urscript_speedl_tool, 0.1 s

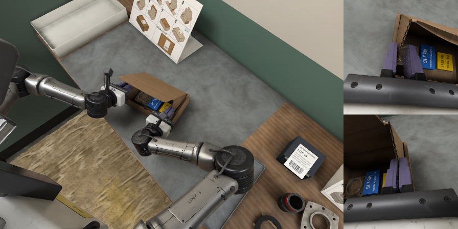R -21 759 385, 53 20 82, 83 4 -55, 2. L -206 752 499, 44 48 76, 87 -4 -49, 16. Base. Camera 878, -2 90 44, 100 2 0

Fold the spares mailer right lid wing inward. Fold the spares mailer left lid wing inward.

speedl(in_tool([0.000, 0.000, 0.000, 0.00, 0.00, 0.00]), a=5) # right
rq_move(255) # right
speedl(in_tool([0.010, -0.108, -0.090, 0.00, 0.00, 0.00]), a=5) # left
rq_move(212) # left
set_base([0.000, 0.000, 0.00])
